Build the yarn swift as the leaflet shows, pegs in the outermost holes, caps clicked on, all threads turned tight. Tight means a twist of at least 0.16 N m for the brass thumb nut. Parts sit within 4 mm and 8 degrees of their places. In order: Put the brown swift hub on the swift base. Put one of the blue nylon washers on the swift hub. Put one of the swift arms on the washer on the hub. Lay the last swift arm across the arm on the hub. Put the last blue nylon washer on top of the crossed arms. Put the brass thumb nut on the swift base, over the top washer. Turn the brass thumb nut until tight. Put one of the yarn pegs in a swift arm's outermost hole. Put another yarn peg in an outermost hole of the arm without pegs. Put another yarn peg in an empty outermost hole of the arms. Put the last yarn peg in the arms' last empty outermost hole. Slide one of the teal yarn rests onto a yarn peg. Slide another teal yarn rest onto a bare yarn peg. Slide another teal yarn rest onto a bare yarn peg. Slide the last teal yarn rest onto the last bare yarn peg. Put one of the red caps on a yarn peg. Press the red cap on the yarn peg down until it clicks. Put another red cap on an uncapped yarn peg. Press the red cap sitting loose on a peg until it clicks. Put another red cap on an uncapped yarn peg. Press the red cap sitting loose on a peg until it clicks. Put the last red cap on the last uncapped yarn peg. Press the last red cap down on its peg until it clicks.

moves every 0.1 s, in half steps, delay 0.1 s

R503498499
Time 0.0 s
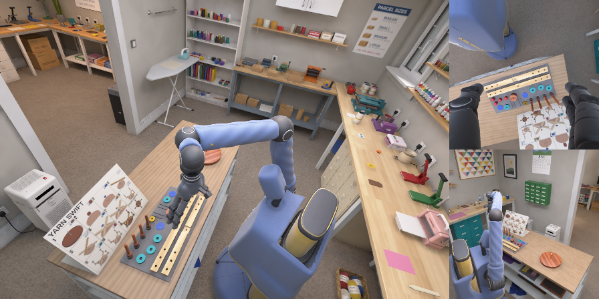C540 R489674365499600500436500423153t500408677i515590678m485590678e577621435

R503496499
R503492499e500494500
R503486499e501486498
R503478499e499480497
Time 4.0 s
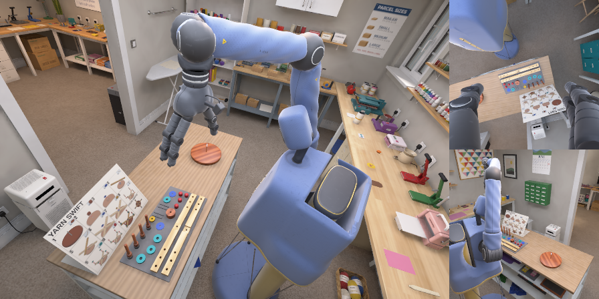C540 R489591365499600500436500423153t500408677i515590678m485590678e576539437

R503456497e497460503
R503458499e498460499
R503460499e498460499
R503458497e501460498
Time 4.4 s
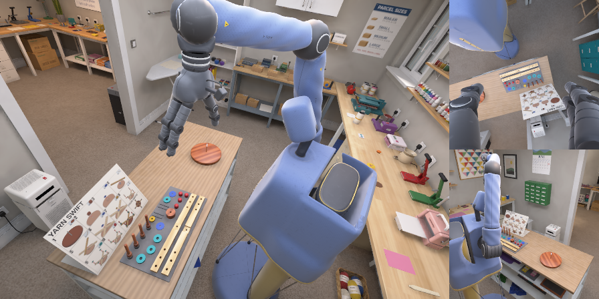C540 R489582365499600500436500423153t500408677i515590678m485590678e576530437

R503464497e503460493
R503470499e506460485
R503476499e505470489
R503482499e499484497
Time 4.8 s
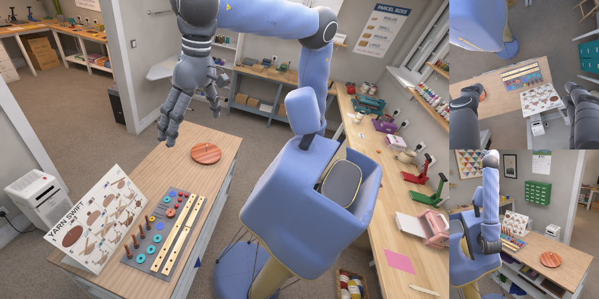C540 R489575365499600500436500423153t500408677i515590678m485590678e578522434

Re496494505
hold
R503496499
R503496497
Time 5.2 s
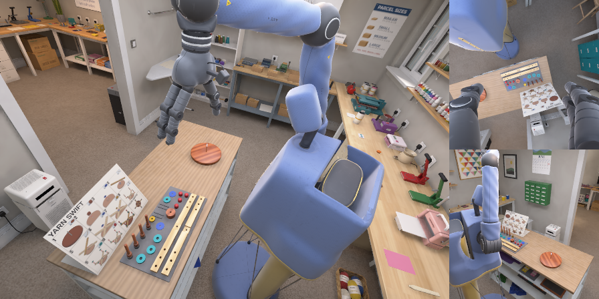C540 R489574365499600500436500423153t500408677i515590678m485590678e577521435

hold
hold
R503494499
R503484499e497488501
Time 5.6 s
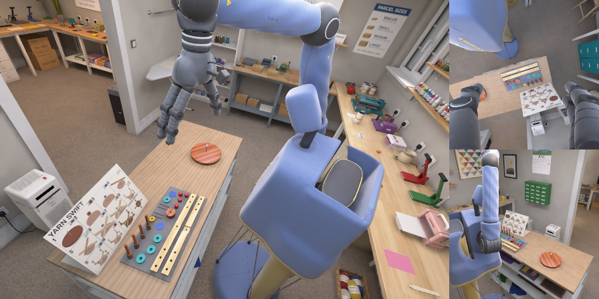C540 R489574365499600500436500423153t500408677i515590678m485590678e577521434

R503468499e501470498
R503454499e497460503
R503446497e489460515
R503448497e492460514
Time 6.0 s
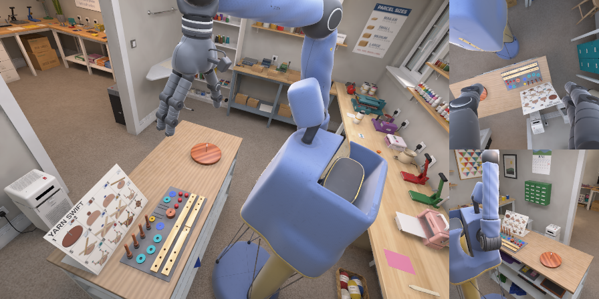C540 R489565365499600500436500423153t500408677i515590678m485590678e576513437

R503454499e495460507
R503456499e497460501
R503458497e500460500
R503460497e498462499
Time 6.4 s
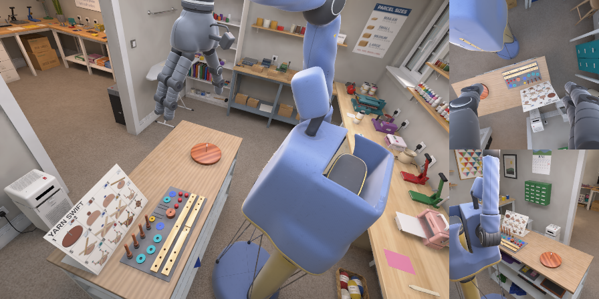C540 R489556365499600500436500423153t500408677i515590678m485590678e576505437

R503460499e499460497
R503468499e506458485
R503482499e508470482
hold
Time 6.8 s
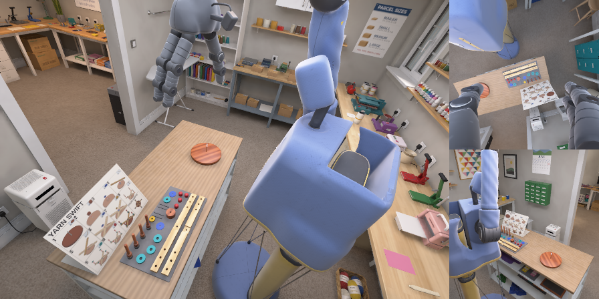C540 R489549365499600500436500423153t500408677i515590678m485590678e578496434

R503498497
hold
hold
hold
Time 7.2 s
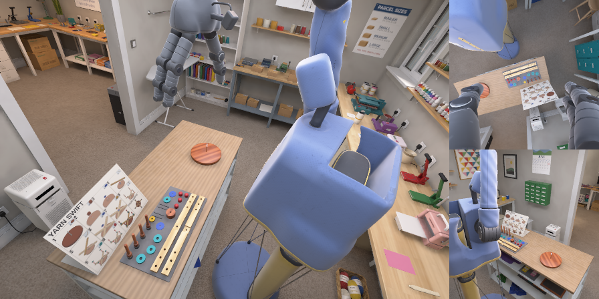C540 R488549365499600500436500423153t500408677i515590678m485590678e577496435

B498504500
B494512501
B489523501
B484534501
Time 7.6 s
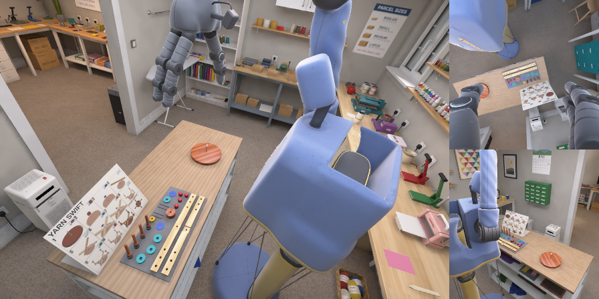C540 R488549361499600500436499423153t500408677i515590678m485590678e576496429

B479543502
B476550503
B474554503
B472556503
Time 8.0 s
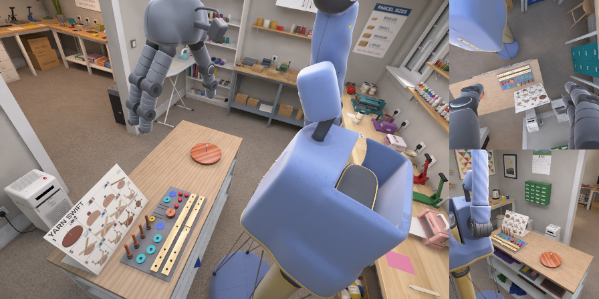C540 R483549338499600500437500423153t500408677i515590678m485590678e571497412

B472556503
B473555503
B476551502
B479543502
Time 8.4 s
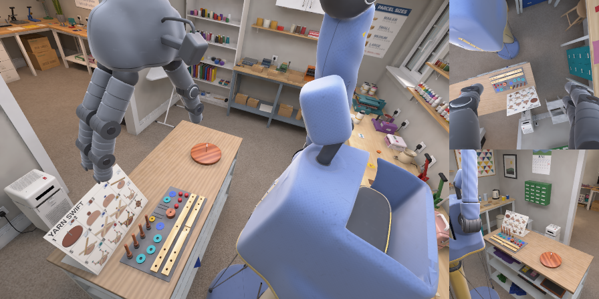C540 R476549308499600500437500422153t500408677i515590678m485590678e564496380

B483535502
B488526501
B493514501
hold
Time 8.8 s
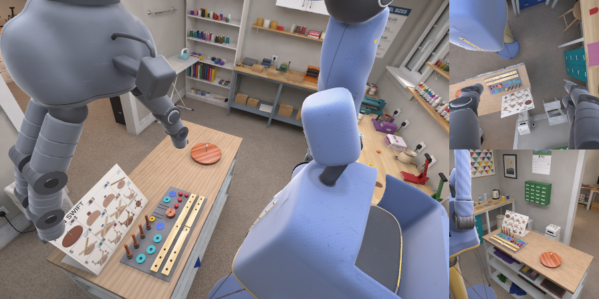C540 R473549295500600501438500422153t500408677i515590678m485590678e562496368

hold
hold
hold
hold
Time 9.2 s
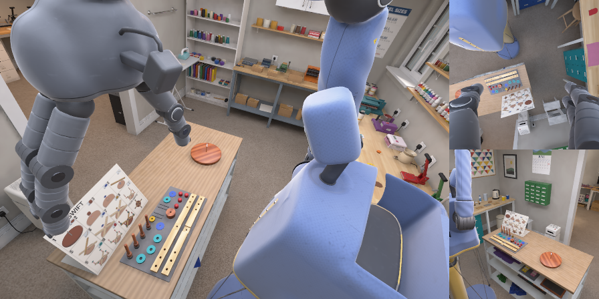C540 R474549297499600500438500422153t500408677i515590678m485590678e561496368

hold
hold
hold
hold
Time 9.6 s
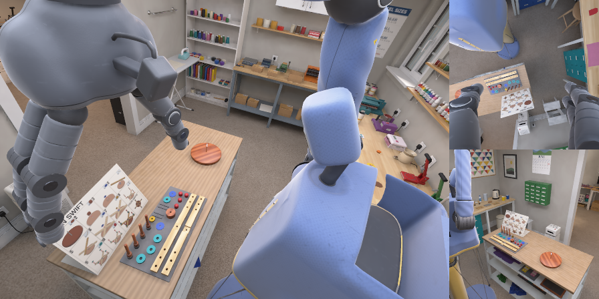C540 R474549295499600500438500422153t500408677i515590678m485590678e561496367

hold
hold
R503500497500502500500
R502502496499506497500
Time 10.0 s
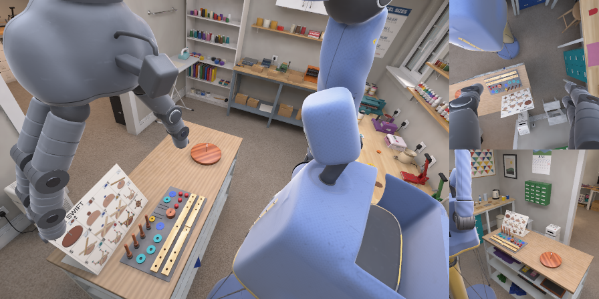C540 R474549296499600500437500422153t500408677i515590678m485590678e561496367

R502504496497512497500
R498506499495518496500
R498506499493522495500
R498510499490528492500
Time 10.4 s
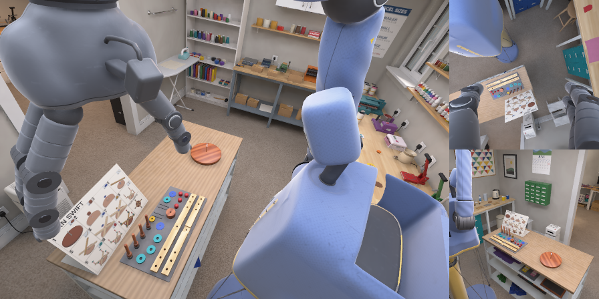C540 R473551295503600497428500431153t500408677i515590678m485590678e560496370

R498512499491534490500
R494514500490536487500
R489516500490540487500
R487520501489548485500
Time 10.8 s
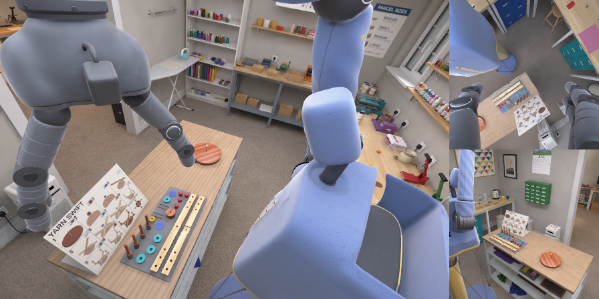C540 R471555296510599488412503453153t500408677i515590678m485590678e556497376

R486520498490552483500
R483520499490556483500
R478524502489558480500
R474528504490562476500
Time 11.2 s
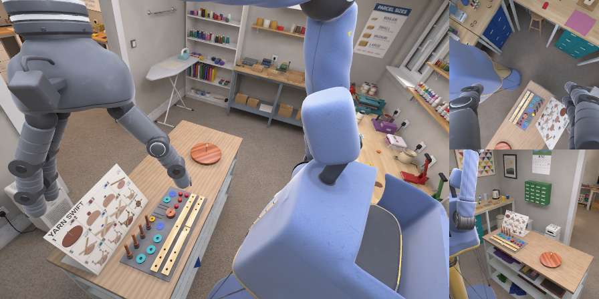C540 R467560295517595474401515493153t500408677i515590678m485590678e552498385

R468532508491566475500
R464534509492570473500
R463540511493572471500
R460544514493574469500
